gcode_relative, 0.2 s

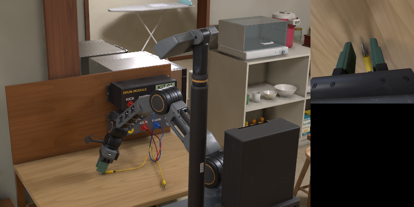R 585 218 35, 13 39 -91, 94 -34 -1, 29. Base. Camera -1196 964 987, 82 -47 -33, -49 -87 0

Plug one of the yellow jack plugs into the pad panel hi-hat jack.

G91 G1 X-5.0 Y-20.2 Z0.5 A4.4 B-1.3 C2.0 S33.6
